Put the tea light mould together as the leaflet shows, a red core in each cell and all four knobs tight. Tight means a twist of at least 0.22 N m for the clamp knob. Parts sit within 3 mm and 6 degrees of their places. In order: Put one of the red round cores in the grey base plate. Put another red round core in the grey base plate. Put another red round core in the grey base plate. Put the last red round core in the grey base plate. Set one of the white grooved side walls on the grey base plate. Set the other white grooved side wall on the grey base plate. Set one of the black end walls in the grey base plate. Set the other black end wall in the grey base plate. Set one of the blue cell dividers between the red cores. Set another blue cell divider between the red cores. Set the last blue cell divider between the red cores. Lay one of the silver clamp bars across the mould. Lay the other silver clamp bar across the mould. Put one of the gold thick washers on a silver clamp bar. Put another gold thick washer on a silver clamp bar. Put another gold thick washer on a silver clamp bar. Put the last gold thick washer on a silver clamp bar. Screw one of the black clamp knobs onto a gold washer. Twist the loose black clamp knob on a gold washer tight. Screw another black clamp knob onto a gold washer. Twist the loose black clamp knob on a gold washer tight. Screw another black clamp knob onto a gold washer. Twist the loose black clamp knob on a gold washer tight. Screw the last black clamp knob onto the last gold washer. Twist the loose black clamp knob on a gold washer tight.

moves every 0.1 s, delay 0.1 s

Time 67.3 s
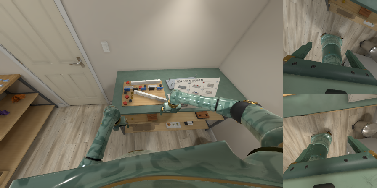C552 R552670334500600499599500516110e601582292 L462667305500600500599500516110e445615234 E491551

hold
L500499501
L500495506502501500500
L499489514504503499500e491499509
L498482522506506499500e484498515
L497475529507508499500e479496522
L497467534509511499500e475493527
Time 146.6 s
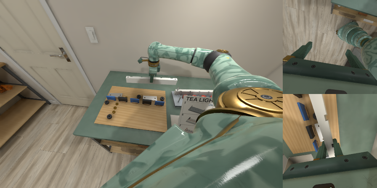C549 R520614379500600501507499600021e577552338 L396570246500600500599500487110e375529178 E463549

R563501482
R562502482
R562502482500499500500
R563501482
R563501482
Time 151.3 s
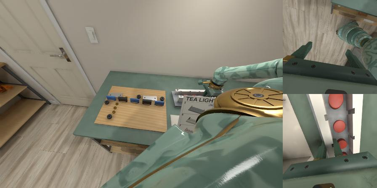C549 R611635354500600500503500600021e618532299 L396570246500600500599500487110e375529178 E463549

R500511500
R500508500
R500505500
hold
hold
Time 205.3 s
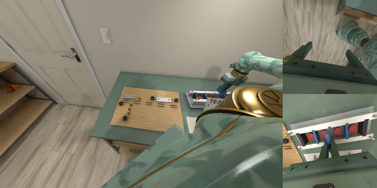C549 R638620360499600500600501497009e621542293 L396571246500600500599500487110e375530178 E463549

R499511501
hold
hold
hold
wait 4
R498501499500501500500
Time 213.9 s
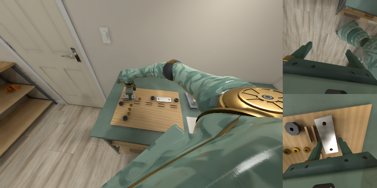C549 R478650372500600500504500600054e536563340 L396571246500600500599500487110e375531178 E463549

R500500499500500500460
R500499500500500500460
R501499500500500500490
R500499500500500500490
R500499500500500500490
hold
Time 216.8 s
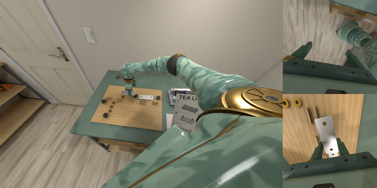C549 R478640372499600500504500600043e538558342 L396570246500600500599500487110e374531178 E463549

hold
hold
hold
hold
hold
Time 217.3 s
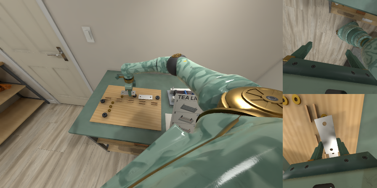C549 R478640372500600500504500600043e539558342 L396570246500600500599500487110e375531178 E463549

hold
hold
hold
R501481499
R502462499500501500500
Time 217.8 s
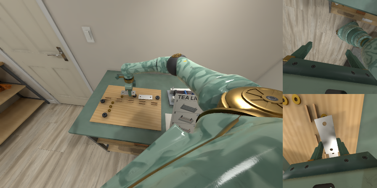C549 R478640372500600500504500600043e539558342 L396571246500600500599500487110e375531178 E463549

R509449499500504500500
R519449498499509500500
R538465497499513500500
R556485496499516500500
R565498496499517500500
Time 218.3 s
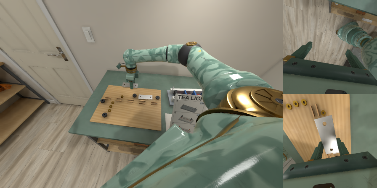C549 R487619371499600501515500599043e553546345 L396571246500600500599500487110e375531178 E463549

R566500496499517500500
R564502495499517499500
R564502495500517499500
R565502495500517499500
R566502495499518500500
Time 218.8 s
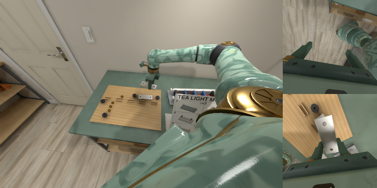C549 R520619369500600501544500590043e582544337 L396571246500600500599500487110e375531178 E463549

R565502495499518500500
R564502495500517500500
R564502495500517500500
R564501495500517500500
R564501495500517500500
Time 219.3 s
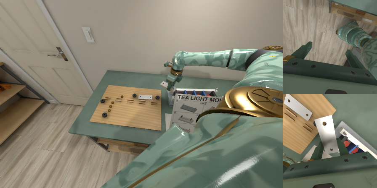C549 R554620367499600500570500571043e605541320 L396571246500600500599500487110e375531178 E463549

R564502495500516499500e523497469
R563502496500517499500e519498471
R563502496500517500500e516498472
R563502496500517500500e513498475
R564502495500517500500e510499479
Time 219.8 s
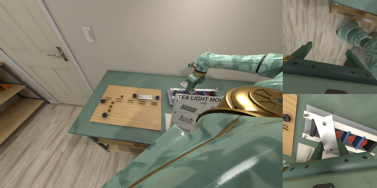C549 R588621365500600500589500546043e617539303 L396570246500600500599500487110e375531178 E463549

R563501495500517500500e508500482
R563502495500516499500
R562502496500516499500
R560502496500516499500
R553501497500514500500
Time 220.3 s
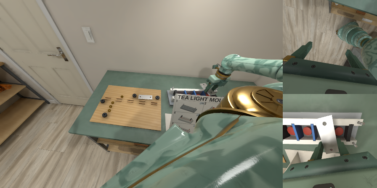C549 R621623362499600500599501517043e620539296 L396571246500600500599500487110e375531178 E463549

R543501497501511500500
R531500498501508499500
R520500499500506499500
R509499500
R503499500
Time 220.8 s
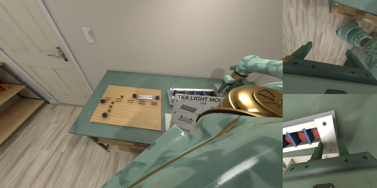C549 R642623361499600500600501498043e619541298 L396571246500600500599500487110e375531178 E463549

hold
hold
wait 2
R499499500
hold
hold
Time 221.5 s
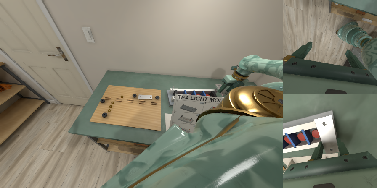C549 R643623361500600500600500497043e619541298 L396571246500600500599500487110e375531178 E463549

hold
R500502499500500499500
R501504499501501499500
R501506499501501499500
R501506499
R500506500
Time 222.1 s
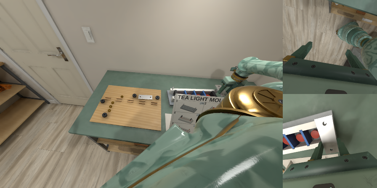C549 R643625361501600501600499496043e619541298 L396571246500600500599500487110e375531178 E463549

R500506500
R499504500
hold
hold
hold
R500501499502500497500e504502492
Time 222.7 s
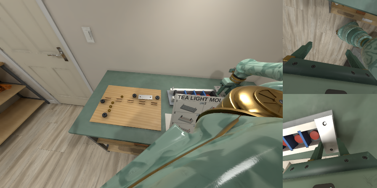C549 R643628361501600501600499496043e618542299 L396571246500600500599500487110e375531178 E463549

R499503498505500495500e506500487
R499504499504500496500
R499504499
R499505499
R499505499
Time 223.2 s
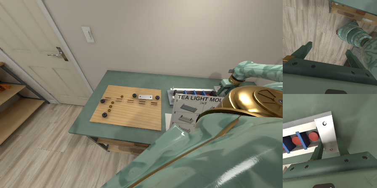C549 R643629361506600505600494496043e620541296 L396570246500600500599500487110e375531178 E463549

R499503499
hold
hold
R500502499497500503500
R500504499495500506500
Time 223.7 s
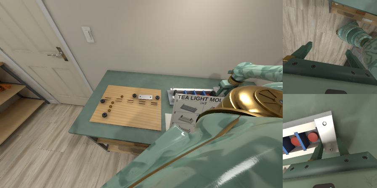C549 R643631361506600505600494496043e619542297 L396570246500600500599500487110e375531178 E463549

R500505500
R500505500
hold
R500500500500500500500
hold
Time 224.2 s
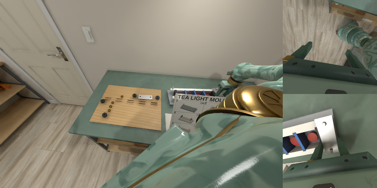C549 R643633361501600501600499497043e617544302 L396570246500600500599500487110e375531178 E463549

hold
R500500500500500500514
hold
hold
hold
R500497499
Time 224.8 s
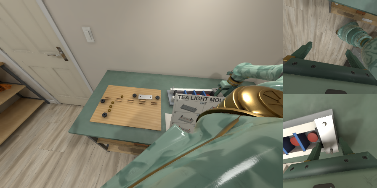C549 R643633361501600501600499497057e617544302 L396570246500600500599500487110e375531178 E463549

R499481499500499500500
R495464499500496500500
R477461501500489500500
R457468503500483500497e507489483
R442482504499480500500e503493492
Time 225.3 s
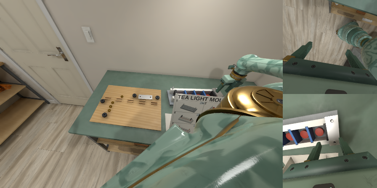C549 R637620361501600501600499507057e620540296 L396570246500600500599500487110e375531179 E463549

R435493505499479500500e500498500
R433499505499478501500
R432500505500478501500
R432501504499479501500
R432500505499479501500
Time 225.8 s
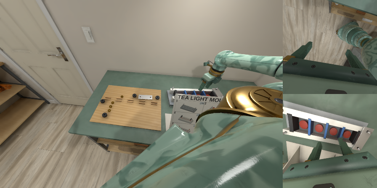C549 R603618364501600501590498544054e620538296 L396571246500600500599500487110e375531178 E463549

R432499505499479500500
R433500504500479500500
R433500504500479501500
R434499504500479501500
R434499505500479500500
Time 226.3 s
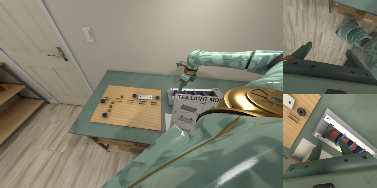C549 R567618366501600500566499575054e612539311 L396571246500600500599500487110e375531178 E463549

R433499505500479500500
R433500505500479501500
R434500505500479501500e458505535
R434500505500479500500e454502533
R437503505500479500500
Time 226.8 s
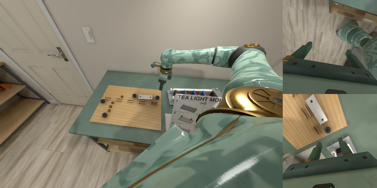C549 R532618369501600500533500595054e593543330 L396571246500600500599500487110e375531178 E463549

R449522503500481500500
R465541502500485501500
R483550501501491501500
R496549501501497501500
R502540500
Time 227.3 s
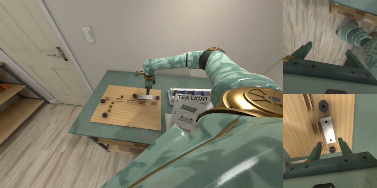C549 R511635370501600500506500600054e572550340 L396570246500600500599500487110e375531178 E463549

R502529500
R502515500
hold
R502500500
hold
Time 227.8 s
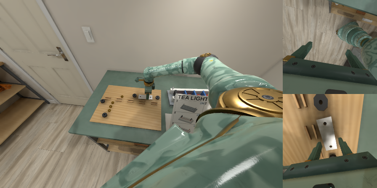C549 R512645370500600500507500600054e569556340 L396570246500600500599500487110e375531178 E463549

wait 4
R501500500
hold
hold
hold
R500503499
R500507498
R500511498
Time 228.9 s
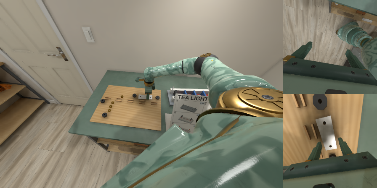C549 R512646370500600500507500600054e569557340 L396571246500600500599500487110e375531178 E463549

R501512499
R501508499
hold
hold
R500500500500501500460
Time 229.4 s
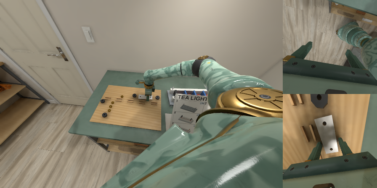C549 R512650369500600500507500600054e568559340 L396570246500600500599500487110e375531178 E463549

R500500500500501500460
R500500500500500500460
hold
R500499500500500500460
R500499499500500500490
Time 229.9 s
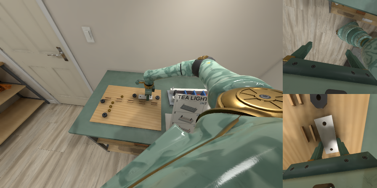C549 R512650369500600500508500600043e568559340 L396571246500600500599500487110e375531178 E463549

R500499500500500500490
R500499500500500500490
hold
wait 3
R500481499
R500461499
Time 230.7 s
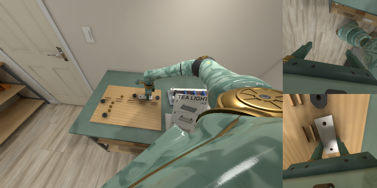C549 R512650369500600500507500600043e568559340 L396571246500600500599500487110e375531178 E463549

R501445500e515473501
R503439499500503500500e517471499
R512444498499516500500e522474495
R523457496499530500500
R537477494499539500500
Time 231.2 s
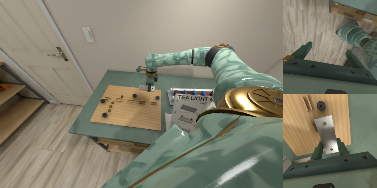C549 R515622369500600501523499597043e577547339 L396571246500600500599500487110e375531178 E463549

R547494494499542500500
R552503493499543500500
R551505493499543500500
R550506493499542500500
R549506493499541500500
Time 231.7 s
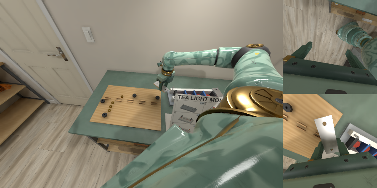C549 R540620366500600500584500554043e595543328 L396570246500600500599500487110e375531178 E463549

R543504494500536500500
R536503495500530500500
R526502496500522500500
R518502498500515500500
R509501499500507500500
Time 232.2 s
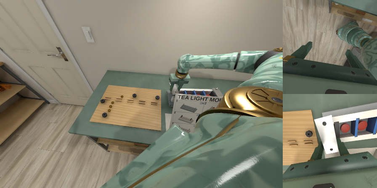C549 R559622363500600500600500501043e607541317 L396570246500600500599500487110e375531178 E463549

R503500499500502500500
hold
hold
R499502500500501499500
R499505499
R499507499
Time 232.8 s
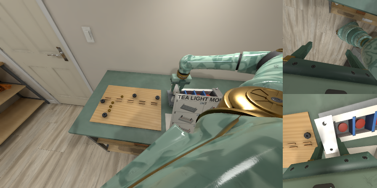C549 R560623363500600500600500496043e608541316 L396570246500600500599500487110e375531178 E463549

R500507500
R500507500
R500506500
R500503500
hold
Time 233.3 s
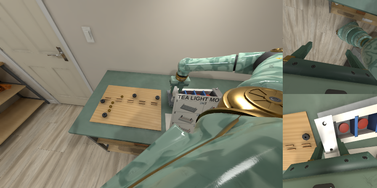C549 R560627363501600500600499496043e607541318 L396570246500600500599500487110e375531178 E463549

hold
R500502499503500497500
R499504499505500495500
R499505499504500496500
R499505499
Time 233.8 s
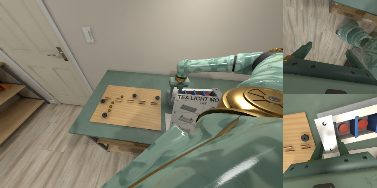C549 R560629363505600504600495496043e606542318 L396570246500600500599500487110e375531178 E463549

R499506499
R499505499
R499502499500500500500
R499500499
hold
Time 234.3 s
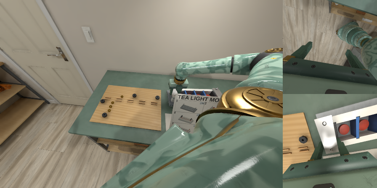C549 R560631363506600505600494496043e606542319 L396570246500600500599500487110e375531178 E463549

hold
R499501500497500503500
R500503500495500506500
R500505500
R500505500499500502500
R500503500
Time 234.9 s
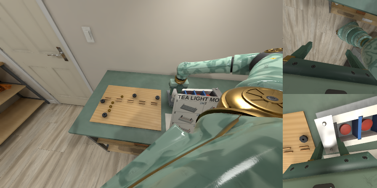C549 R560633363501600501600499496043e605542319 L396570246500600500599500487110e375531178 E463549

R500501500500500500500
hold
hold
R500500500500500500514
hold
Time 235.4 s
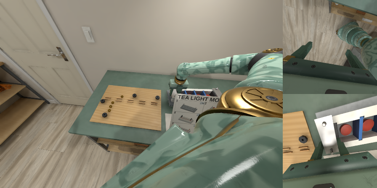C549 R560634363501600500600499496043e605543319 L396570246500600500599500487110e375531178 E463549

hold
hold
R500490499
R499471499500499500500
R487461497500498500500
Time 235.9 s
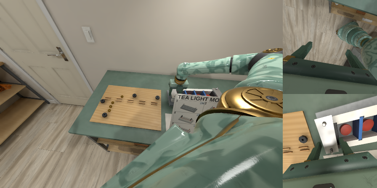C549 R560632363501600500600499496057e606542319 L396570246500600500599500487110e375531178 E463549

R467463493500496500500
R449475489500494500483
R439489488499493500500
R435497487499493500500e463503534
R434499486500494500500
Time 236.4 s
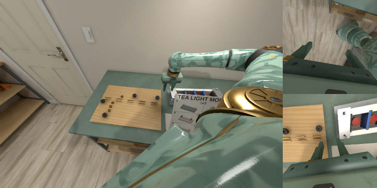C549 R541618359501600500600499504040e601542324 L396570246500600500599500487110e375531178 E463549

R435498487500494500500
R435500486500493501500
R434500487500493501500
R435500486500494501500
R435499486500494501500
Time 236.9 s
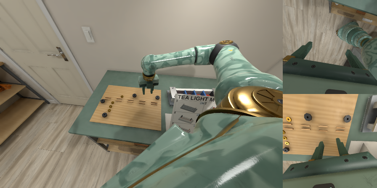C549 R506618352501600500599499516040e575544340 L396570246500600500599500487110e375531178 E463549

R435499486500493501500
R434499487500493501500
R434499487500494501500
R435499487500494501500
R435500487500493501500
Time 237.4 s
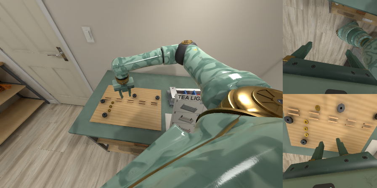C549 R471618345501600500596499528040e542546345 L396570246500600500599500487110e375531178 E463549

R440509488500493501500
R448524490501493501500
R464537493501495501500
R483546497
R497544501
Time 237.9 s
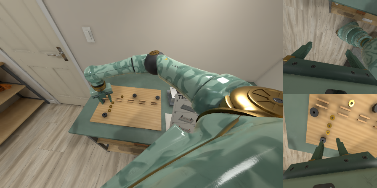C549 R443627339501600500592499538040e513554335 L396571246500600500599500487110e375531178 E463549

R502536502
R502523502
R501510501
hold
hold
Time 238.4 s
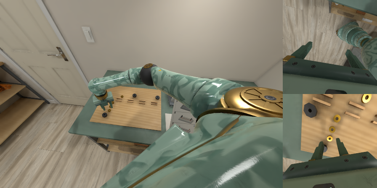C549 R442642339501600500592500539040e510563331 L396570246500600500599500487110e375531178 E463549

hold
hold
R501504500
R501508500
R501513499
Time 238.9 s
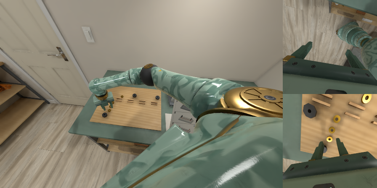C549 R442643339500600500592500539040e510563331 L396571246500600500599500487110e375531178 E463549

R500516500
R500515500e496505495
R500511500
R500505500
hold
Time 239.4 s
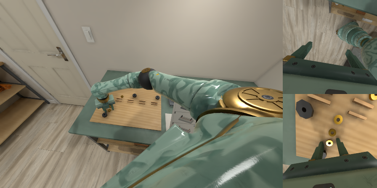C549 R442650339500600500592500539040e508566328 L396570246500600500599500487110e375531178 E463549

hold
R501499500500500500460
hold
hold
hold
